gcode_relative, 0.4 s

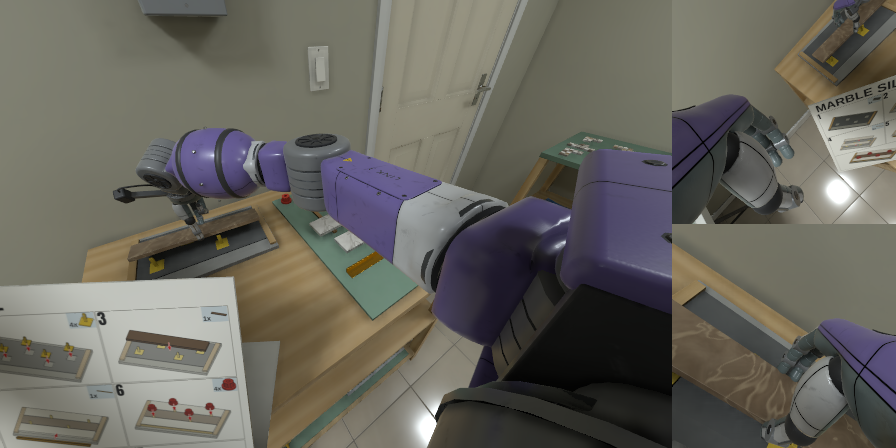R 707 -154 62, -13 4 -99, 94 -30 -14, 52, tips 15 14 125, 24 81 125, 6 81 125, -10 43 56. L 559 292 423, -37 21 -91, -79 44 42, 30, tips 15 -24 125, 23 -69 125, 6 -69 125, -10 -40 66. Base. Head -49 41. Camera 155 -63 460, 50 -56 -66, -75 -66 0

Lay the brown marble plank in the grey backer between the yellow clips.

T1 G91 G1 X2.6 Y-0.7 Z-3.7 A-1.2 B-3.0 C-0.4 S37.0
T2 G91 G1 X0.0 Y0.0 Z0.0 A0.0 B0.0 C0.0 S29.7
